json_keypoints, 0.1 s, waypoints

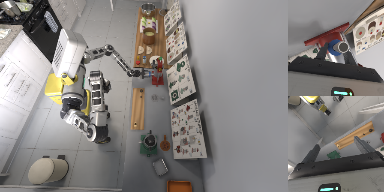R 259 -120 380, 0 0 -100, 50 87 0, 110. L 639 265 69, 90 16 -40, 13 78 61, 47. Base. Camera 436 -575 1161, 9 47 -88, 99 -14 3
{"right": {"points": [259.2, -120.1, 500.3, 227.0, -175.9, 380.0, 291.9, -63.3, 380.6]}, "left": {"points": [530.7, 246.2, 117.2, 643.5, 291.4, 89.7, 634.8, 238.6, 49.0]}, "base": [0.0, 0.0, 0.000]}

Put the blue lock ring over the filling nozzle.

{"right": {"points": [260.9, -120.0, 500.3, 228.1, -176.2, 380.4, 292.5, -63.2, 380.3]}, "left": {"points": [530.6, 227.3, 92.6, 644.0, 276.8, 94.8, 639.7, 251.6, 39.4]}, "base": [0.5, 0.0, 0.000]}
